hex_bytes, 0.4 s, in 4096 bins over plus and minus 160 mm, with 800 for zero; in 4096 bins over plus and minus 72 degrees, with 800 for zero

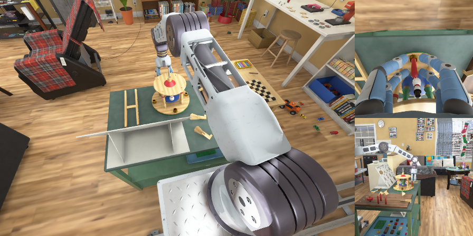R -80 604 740, 4 100 -7, 98 -2 22, 21, tips 18 -19 147, 18 18 147, -18 19 146, -18 -19 147. Base. Camera 703, 0 82 57, 100 0 0

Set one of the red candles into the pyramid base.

7FF80D768800800800D4A800800800800800800800800800800800800800800800
